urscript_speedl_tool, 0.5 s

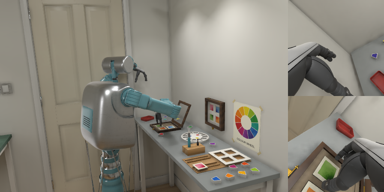R 96 584 1857, 0 100 0, -30 0 96, 41, tips 15 8 125, 15 85 126, 6 44 72. L -41 248 2135, 0 100 0, -82 0 -57, 96, tips 15 12 123, 21 -106 124, 4 -106 125. Base. Camera 622, -1 18 98, 100 5 0

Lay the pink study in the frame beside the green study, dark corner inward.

speedl(in_tool([0.001, -0.011, -0.030, 0.00, 0.00, 0.00]), a=5) # right
rq_move(129) # right
set_thumb([0.000, -0.010, 0.000]) # right
set_index([0.000, 0.009, 0.000]) # right
set_middle([0.000, 0.000, 0.004]) # right
speedl(in_tool([0.000, 0.000, 0.000, 0.00, 0.00, 0.00]), a=5) # left
rq_move(0) # left
set_thumb([0.000, 0.000, 0.000]) # left
set_index([0.000, 0.000, 0.000]) # left
set_middle([0.000, 0.000, 0.000]) # left
set_base([0.000, 0.000, 0.000])
